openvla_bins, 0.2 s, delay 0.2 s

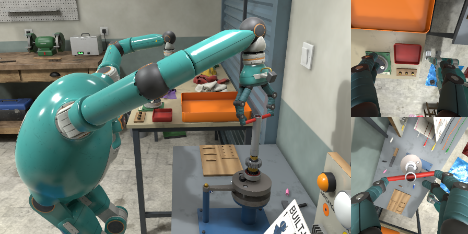R 232 -5 893, 11 96 26, -89 21 -40, 82, tips 0 -53 145, 12 58 146, -12 35 146. L -26 -191 1695, 3 92 38, 1 38 -93, 126, tips 0 75 145, 12 -74 147, -12 -74 147. Base. Camera 726, -2 -92 -38

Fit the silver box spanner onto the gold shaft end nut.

128 130 128 128 128 128 136 128 128 128 128 128 128 128 128 128 128 128 128 128 128 128 255 128 128 128 128 128 128 128 128 128 128 128 128
